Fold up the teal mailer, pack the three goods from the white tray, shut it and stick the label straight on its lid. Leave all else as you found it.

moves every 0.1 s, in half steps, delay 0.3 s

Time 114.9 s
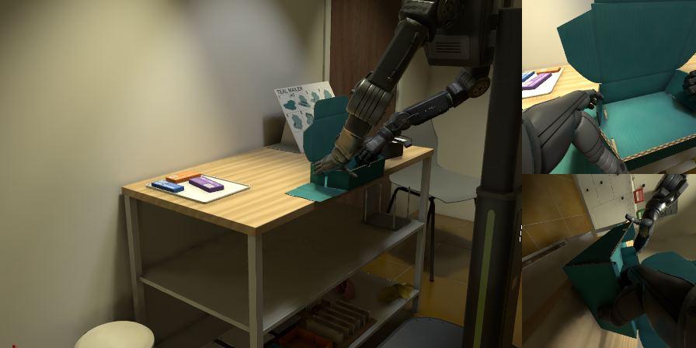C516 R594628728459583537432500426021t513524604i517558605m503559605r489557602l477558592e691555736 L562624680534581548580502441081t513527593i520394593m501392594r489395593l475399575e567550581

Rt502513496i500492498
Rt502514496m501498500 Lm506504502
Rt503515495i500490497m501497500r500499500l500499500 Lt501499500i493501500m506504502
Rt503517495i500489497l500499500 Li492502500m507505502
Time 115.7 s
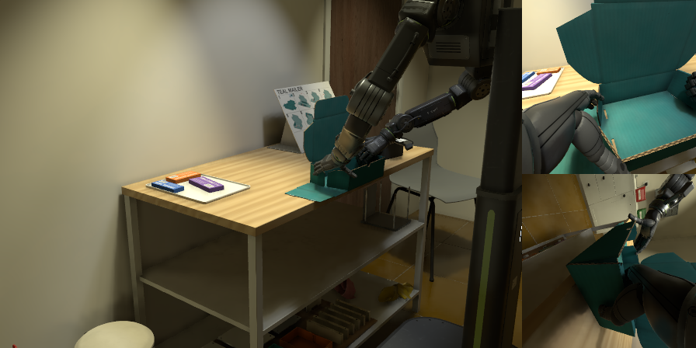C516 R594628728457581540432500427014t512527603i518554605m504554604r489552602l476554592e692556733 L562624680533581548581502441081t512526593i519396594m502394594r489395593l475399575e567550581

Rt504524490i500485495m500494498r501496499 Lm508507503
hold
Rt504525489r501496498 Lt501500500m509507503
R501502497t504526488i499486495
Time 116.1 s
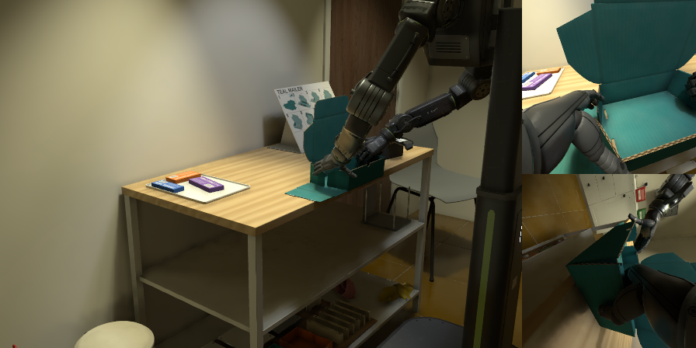C516 R594628728457581540432500427013t512527604i517554605m504553604r489552602l477552592e692556733 L562624680533581548580502441081t512526593i519396595m502394595r489395593l475399575e566550581

Rt505527487m500495498 Li490501499m509508503
Rt505527487i499487495 Lt501500500
Rt505527487i499487495m500494498r500497499l500498500 Lt501500500m510508503
Rt505527486i499487494l500497500 Lt502501500i489500499
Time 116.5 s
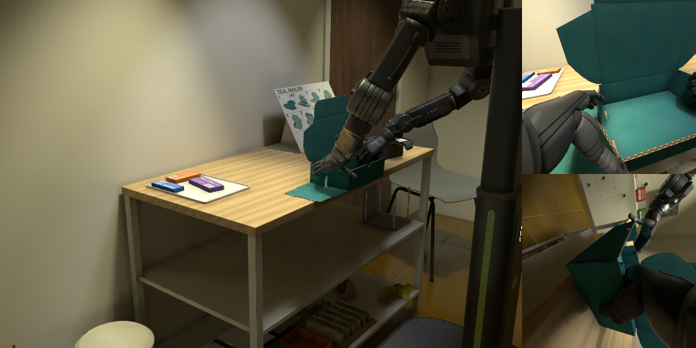C516 R594628728457581540432500427010t513529603i518551604m504551604r490550602l477552592e692556733 L562624680533581548581502441081t512526593i519396595m502394595r489395593l475399575e567550581

Rt505528485i499486494m500494498
Rt505529484r500496499 Lm511508504
Rt506530483i498485493m501494497l500498499 Lm511509504
Rt506531482m501494497 Lt502500499i488500498
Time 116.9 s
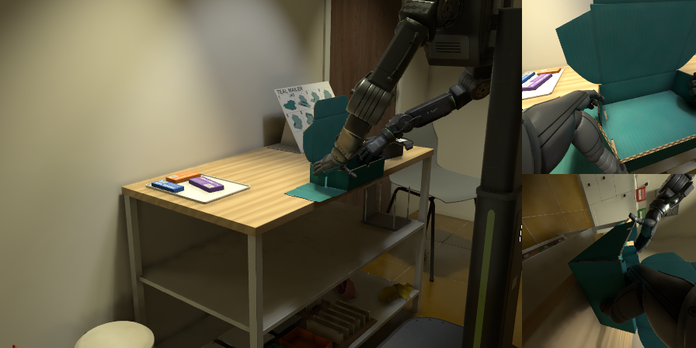C516 R594628728457581540432500427004t513532603i518548604m503549603r490549601l477550592e692556733 L561624680533581548581502441081t511527593i519397595m502394595r489395593l475399575e566550581

Rt506532482i496485493r501496498 Lt503500499
Rm500494497 Lm512509503
Li487499498
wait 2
Li487499497m513510502
Rm500493497l501499500 Li486499497
hold
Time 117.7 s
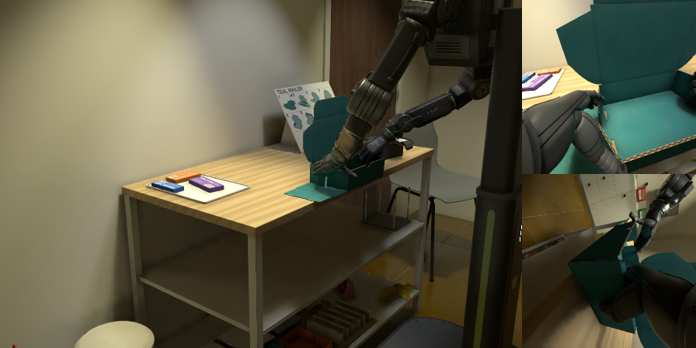C516 R594628728457581540432500427004t513531603i520547604m504548603r490549601l477549591e692556733 L561624680533581548581502441081t512529591i519396595m502394595r489395593l475399575e567550581

Lt502500500
Lm514511503
Li485500497
Rt505528486i497486494m501494497r500497499
R500504496t502512496i498494498m500497499r500499500 Lm514512503
R500506496t500499500i500501500m500501500r500501500l500501500 Li485499496
R500510496 Lm515512503
R499514498t501499499i501502500m500502500r500502500l500503500 Li484499496
R500516500i501502500m500502500r500502500 Lm515513504
R502516499m500501500
R502516499i501500500r500501500 Lt502500500m516513504
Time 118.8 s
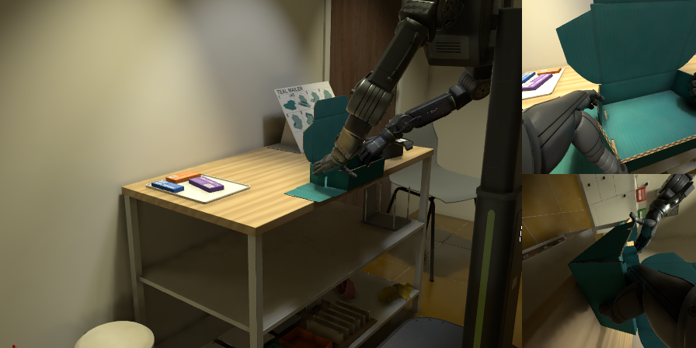C516 R594629728457581540432500427008t512528604i519548604m503549603r490549601l478549591e692557733 L561624680533581548581502441081t512529591i519397595m502394595r489395593l475399575e567550581

R502514499t501502500i500499500 Li483498497
R503516501t501503500 Lm516514504
R503518501 Li483498496
R503518501t501504499
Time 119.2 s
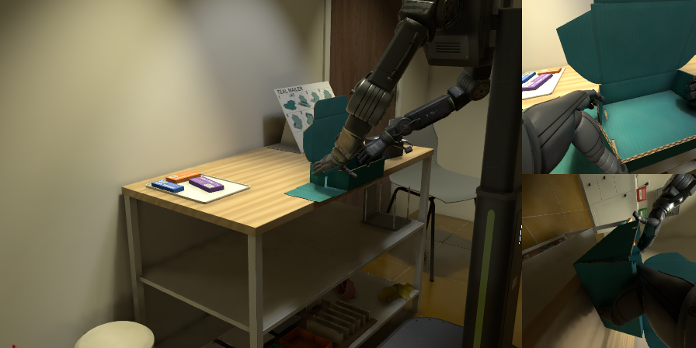C516 R593631728457581540432500427011t513527603i521550604m503550603r490551601l478552591e691557733 L561624680533581548581502441081t512529591i519397595m502394595r489395593l475399575e567550581

Rt502505499 Lt501500500i482499496m517515504
Rt502505498
Rt502506498
Rt502507498 Lt500497503i482498495
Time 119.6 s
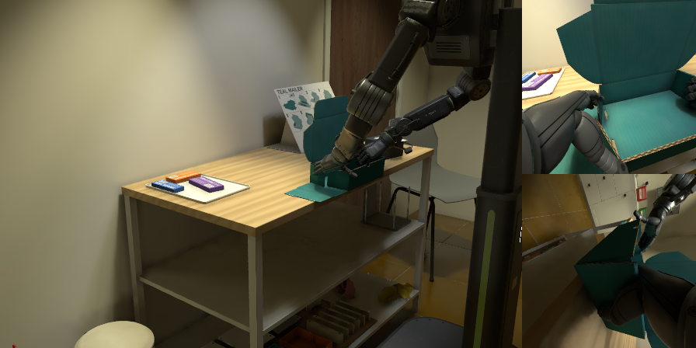C516 R593632727458582539432500427011t512526604i520549604m503550603r490551601l478552591e690557733 L561624679533581548581502441081t513530591i519396595m502394595r489395593l475399575e567550581

Rt503508498 Lm518515503
Rt503508497
Rt503509497 Lt499498501i481498494
Rt503510497 Lm518516503
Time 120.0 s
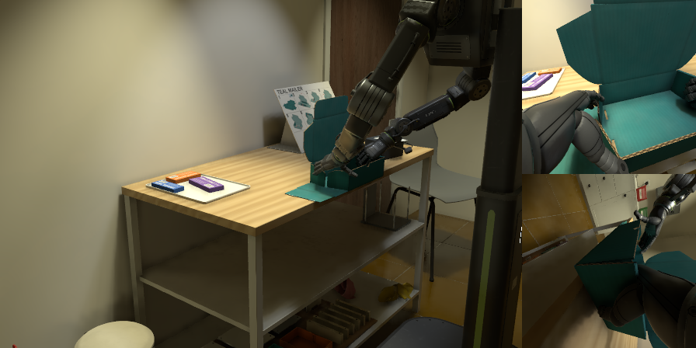C516 R594632727458582539432500427011t512526603i520549604m503550603r490551601l478552591e689557733 L562624679533581548581502441081t513529591i519397596m502395596r489395593l475399575e567550581

Rt503510496 Le508504498
Rt504511496 Le524514494
Re494498506 L504502503i481497494e536520492
Lt500500501e544524492
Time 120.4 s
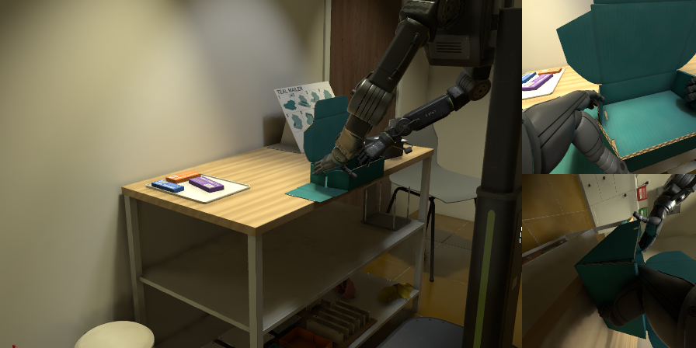C516 R594632728459582539432500427010t513527603i520549604m503550603r490551601l478552591e689557733 L562624679533581548581502441081t513526593i519397595m502395596r489395593l475399575e567550581

Rt504512496 Le546522493
Li480496493e548524497
Le540518499
Rt504513496
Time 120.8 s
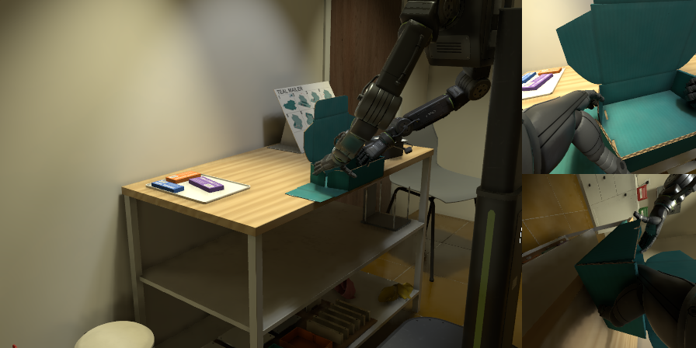C516 R594632728459582540431501427010t513527603i520549604m503550603r490551601l478552591e689557734 L561624679533581548581502441081t512526594i518397595m502395595r489395593l475399575e572553580

hold
Rt504514495 Li479495493m518516504
hold
Li479495492
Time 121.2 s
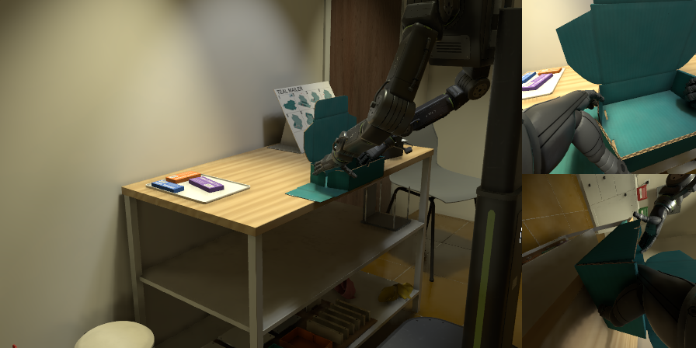C516 R594632728459582539431500427010t513527603i520549604m503550603r490551601l478552591e689556734 L562624679533581548581502441081t512526595i518397595m502395595r489395593l475399575e579556579

Lt500498501i488501499m512512504r500503502l501502502
Rt505514495 L502498504t500493504i496509505m505511506r500508506l501507507
Rt505515495 L503494501t500488507i498513508m502513508r500513508l501511509
L506480499t500491506i499512507m502513508r500512507l500510508
L510466497499502498500t501502499i498508504m502509505r500506503l500505503
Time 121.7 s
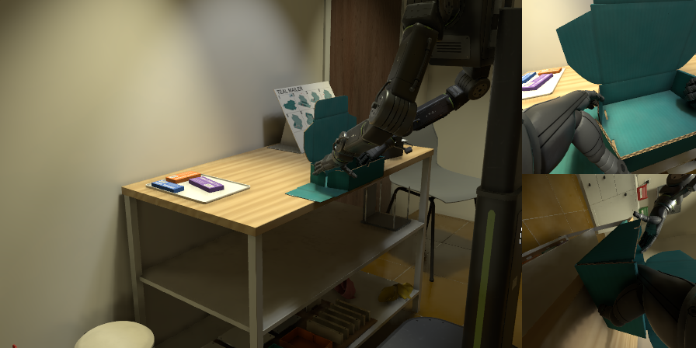C516 R594632728459582540431501427009t513528603i520549604m503550603r490551601l478552591e689556734 L562624679533581548581502441081t512526595i519397596m502395596r489395593l476399575e580556579

L513448502496502500500t503506495i498506502m502507503r500503502l500502501
L516440509489504506500t503495502i498504501m502503500r500504501l500502501
L521448525483508514500t501469510i498509503m503506501r500501501l499499500
Rm500499500 L521466539475512521500t501455510i499517504m501508501
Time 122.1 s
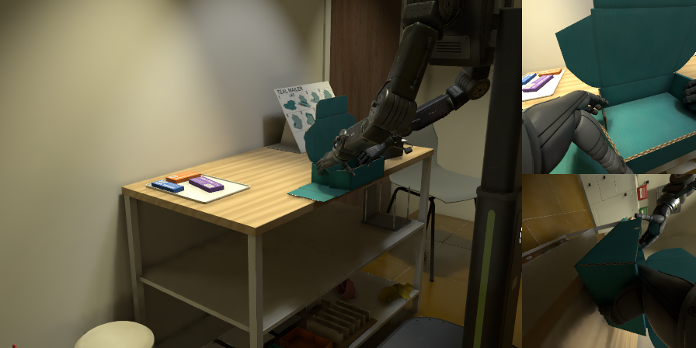C516 R594632728459582540431501427007t513530603i520549604m503550603r490551601l478552591e689556734 L562621679533581548581502441081t510520599i520408603m501404603r490408601l477412585e579555577

Rt505511496 L523480551469516526500t502452502i499521503m501510501r500499500
L524488557466516530500t500513497i500492498m500499501l500498499
Rt505510496m500498500 L520492550470514525500
L513494532
